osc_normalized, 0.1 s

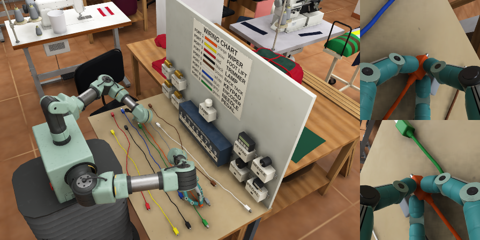R 500 -314 23, 7 -78 -62, -5 62 -78, 10, tips 0 -14 147, 13 2 143, -12 2 143. L 511 392 23, 16 76 -63, 13 62 78, 10, tips 0 13 147, 14 -3 144, -12 -3 143. Base. Camera -12 -950 1287, 39 63 -68, 86 -51 2

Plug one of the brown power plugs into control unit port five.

[0.000, 0.000, 0.000, 0.000, 0.000, 0.000, 0.91, 0.000, 0.000, 0.000, 0.000, 0.000, 0.000, 0.000, 0.000, 0.000, 0.000, 0.000, 0.000, 0.000, 0.000, 0.000, 0.91, 0.000, 0.000, 0.000, 0.000, 0.000, 0.000, 0.000, 0.000, 0.000, 0.000, 0.000, 0.000]
